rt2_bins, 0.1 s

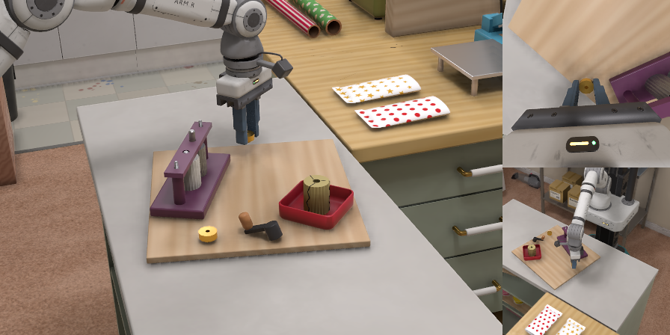R 695 195 52, 1 0 -100, -79 -62 0, 27. Camera 299 -1129 708, 26 85 -47, 95 -31 -4

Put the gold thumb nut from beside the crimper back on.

0 120 126 142 128 128 140 203
